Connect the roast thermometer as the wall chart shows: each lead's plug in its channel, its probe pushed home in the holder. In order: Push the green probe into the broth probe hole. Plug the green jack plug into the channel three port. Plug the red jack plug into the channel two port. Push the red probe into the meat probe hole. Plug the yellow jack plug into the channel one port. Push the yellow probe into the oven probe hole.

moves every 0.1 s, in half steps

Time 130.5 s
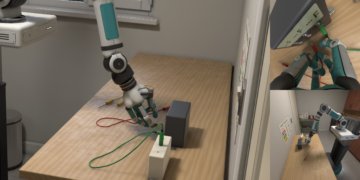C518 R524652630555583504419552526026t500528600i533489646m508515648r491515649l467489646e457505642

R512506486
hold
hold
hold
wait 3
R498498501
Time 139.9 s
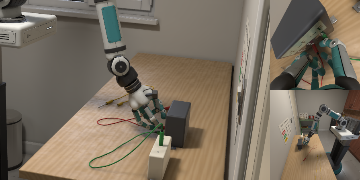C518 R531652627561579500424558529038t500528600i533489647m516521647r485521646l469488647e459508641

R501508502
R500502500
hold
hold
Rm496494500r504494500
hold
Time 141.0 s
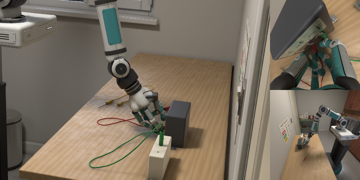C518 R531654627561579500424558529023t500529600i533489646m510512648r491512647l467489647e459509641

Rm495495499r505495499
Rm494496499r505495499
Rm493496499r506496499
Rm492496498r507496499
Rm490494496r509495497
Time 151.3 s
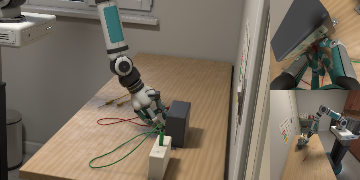C518 R533652626560580501423557529025t500528600i533489647m509513652r492514652l467489647e459508641

R497500500
R490502500
R484500502m493493496r508495496
R487500503m496499499r506499498
Rm495501500
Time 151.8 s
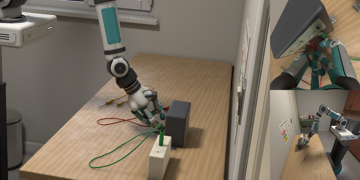C518 R531653627561579500424558529016t500529600i533489647m507506649r494508649l467489647e459508641

hold
Rm495500499r506500498
Rr507499498
hold
Rm503506501r496506501
Rm503507501
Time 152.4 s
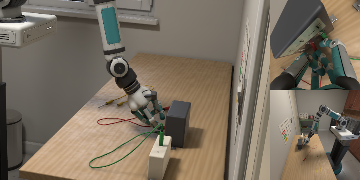C518 R530653627561579500424559529016t500528600i533489647m507507650r494509649l467489647e459508641

Rr495505501
Rm504506501r495505501
Rm504506500r495506500
Rm504506500r496506500
Rm504506500r498504499
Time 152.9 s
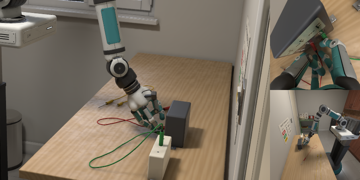C518 R530653627561579500424558529031t500528600i533489647m512516651r487517650l467489647e459508641

Rm502503499r500500498
hold
Rm499499498r501498498
Rm498498497
Rm498498497
hold
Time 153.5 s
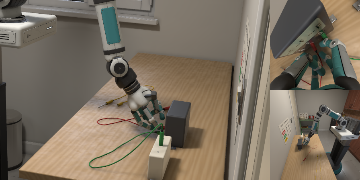C518 R530653627561579500424559529030t500528600i533489647m512517647r488516647l467489647e459508641

R495488507498496501500
R490468516497486500500
R490458536496476498500
R496462562496470501500
R508472583496466501500
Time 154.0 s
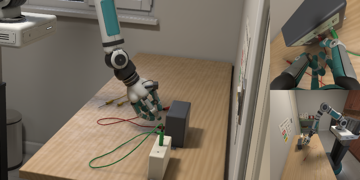C518 R529647633561579506421559517030t500529600i533489647m512517646r488516647l467489647e456501645

R512480592494464499500
R516488597494464499500
R517494599496464498500
R519500597496464498500
R520504596496464498500
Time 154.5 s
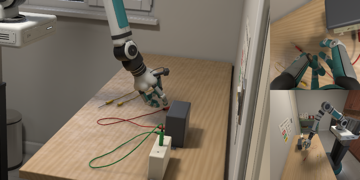C518 R534643662556580523421560484030t500528600i533489647m512517646r488516647l467489647e459500657

R520510596495464497500
R521512593495464497500
R516518584495466497500
R515522570495468497500
R510524551496472498500
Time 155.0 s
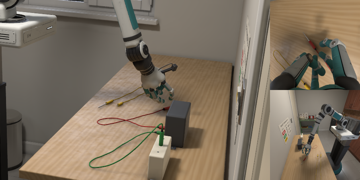C518 R540647685549580534431560458030t500528600i533489647m512517646r488516647l467489647e464507668

R505522529496478498500
R500514513496486498500
R497504502
hold
R499498498
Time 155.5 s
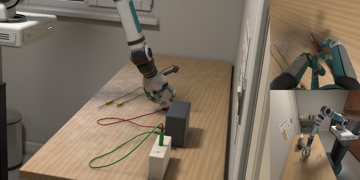C518 R541652691544581538439559447030t500529600i533489647m512517646r488516647l467489647e466510669

R499498498
R501508502
R509524508
R512534508503502500500
R505530503
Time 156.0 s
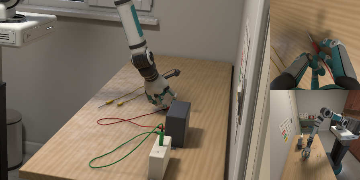C518 R543657693544581539438559448030t500529600i533489647m512517646r488516647l467489647e468515670

R499520498
R496512498499500498500
R497508500
Rr500501500
Rm501502502r500503500
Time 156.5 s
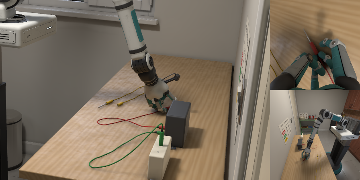C518 R543660693545581538438559448028t500528600i533489647m511515646r488515646l467489647e470518670

Rm501503503r500505501
Rm502505504r500507502
Rm503507504r499508503
Rm504508503r499508503
hold
Rm496494500r504494500
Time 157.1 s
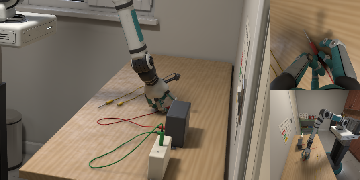C518 R543660693545581538438559448029t500528600i533489647m511516647r489517646l467489647e470518670

Rm496494500r503493500
Rr503493500
Rm494496499r504494499
Rm492496498r506495499
Rm491497498r508497499
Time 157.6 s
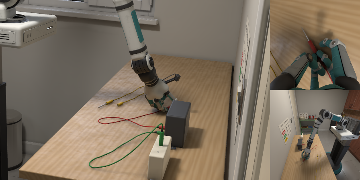C518 R543661693545581538438559448020t500529600i533489647m509509648r490509647l467489647e470518670

Rm490498496r511498498
Rm490502497r513500496
Rm492508499r512503496
Rm494511500r509507498
hold
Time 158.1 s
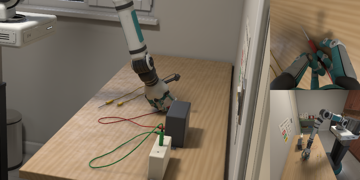C518 R543660693545581538438559448021t500529600i533489647m509511648r492511648l467489647e470518670

hold
hold
R495490497
R495476497
R499460498
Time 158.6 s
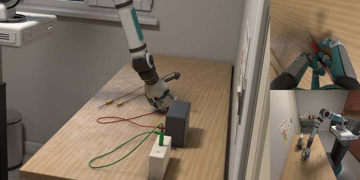C518 R543658693545581538438559448028t500528600i533489647m509517649r492516649l467489647e469516670

R497452500m497490497r501491497
R497466500m499488496r499487495
Rm499489496r499484493
Rr500495498
Rr501503501
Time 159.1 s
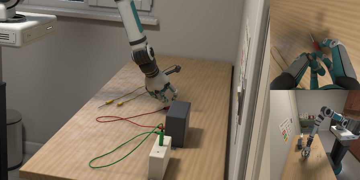C518 R543652693545581538438559448015t500528600i533489647m507507646r492502643l467489647e467511670

Rr501507503
Rr500506502
Rm503506501r498507501
Rr497507501
Rm503507500r497506500
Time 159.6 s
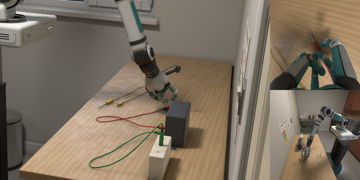C518 R543652693545581538438559448020t500528600i533489647m508509646r492510646l467489647e467511670

Rm503506501r497505501
hold
hold
Rr499501500
hold
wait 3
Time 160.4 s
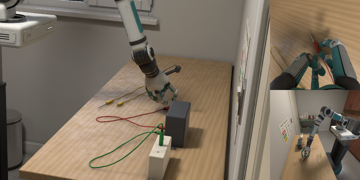C518 R543652693545581538438559448030t500529600i533489647m512516647r488516647l467489647e467511670

R500516503500506500500
R501534507500510500500
R499536506500508500500
R500524500
R498516497
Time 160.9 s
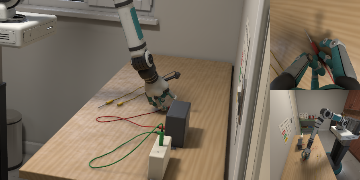C518 R544659694546581536436559451030t500528600i533489647m512516647r488516647l467489647e469517672

R496510498
R497504500
Rr500502501
Rm501504501r500503501
Rm502505502r500505502
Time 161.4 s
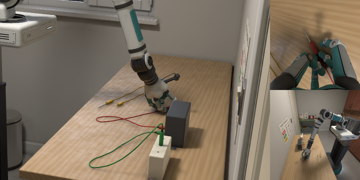C518 R544660694547581536436559451028t500528600i533489647m512515646r488515646l467489647e470518672

Rm502507502r500506502
Rm502508503r499508503
Rm493496500r506496500
Rm493496500
hold
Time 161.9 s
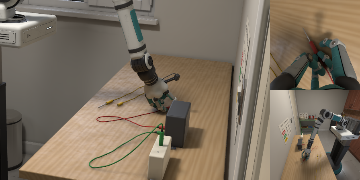C518 R544660694546581536435559451023t500529600i533489647m509512647r491512647l467489647e470518672

Rm493496499r506495499
Rm493496499
Rr507496499
hold
hold
